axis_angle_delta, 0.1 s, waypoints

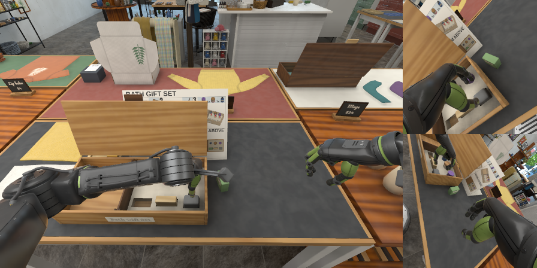R 381 -311 232, 1 1 -100, 71 70 1, 30, tips 15 24 124, 24 70 126, 6 69 125, -10 40 66, -21 39 59. L 419 21 125, -9 2 -100, -99 15 9, 45, tips 15 -17 124, 24 -76 125, 6 -77 125, -10 -40 66, -22 -39 59. Base. Head 0 43. Camera 105 -2 638, 73 0 -68, 0 -100 0

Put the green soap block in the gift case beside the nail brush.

right position: 0.0 0.0 0.0; rotation: -0.03 0.77 0.64 0.5; gripper: 3.1; thumb: 0.0 -0.1 0.0; index: 0.0 0.0 0.0; middle: 0.0 0.0 0.0; ring: 0.0 0.0 0.0; little: 0.0 0.1 -0.1
left position: 0.6 -0.8 0.2; rotation: 0.04 0.13 -0.99 5.2; gripper: 4.5; thumb: 0.0 0.0 0.0; index: 0.0 0.0 0.0; middle: 0.0 0.0 0.0; ring: 0.0 0.0 -0.1; little: 0.0 0.0 -0.1
base: 0.0 -0.1 0.0
